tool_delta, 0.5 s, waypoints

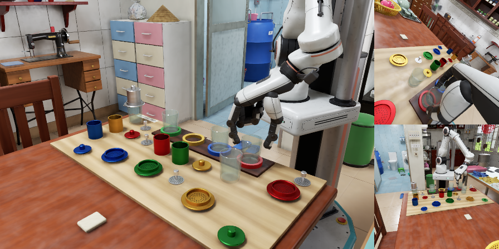R 175 349 730, 0 100 -1, -94 0 33, 40, tips 22 25 177, 22 109 178, 9 63 91, -14 60 81, -32 59 74. Camera 1189, 0 38 92, 100 1 0

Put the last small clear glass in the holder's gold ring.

R509504465500500500503t500497500i500502500m500499513r500498511l502496510
